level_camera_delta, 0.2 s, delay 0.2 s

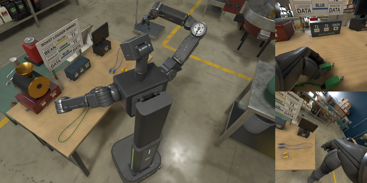R 96 736 1189, 0 100 0, -49 0 87, 81, tips 13 -10 103, 18 89 104, 3 89 105, -11 90 102, -24 88 86. L -282 1228 943, 27 79 55, 90 0 -44, 8, tips 13 -28 104, 19 -49 105, 4 -48 105, -8 -34 52, -18 -33 47. Base. Camera 2096, 4 79 62, 100 -5 0

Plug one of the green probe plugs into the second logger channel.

R500500500500500500500 L500488500500500499492t502483494i499509497m500509496r500500497l500500497 B500500500
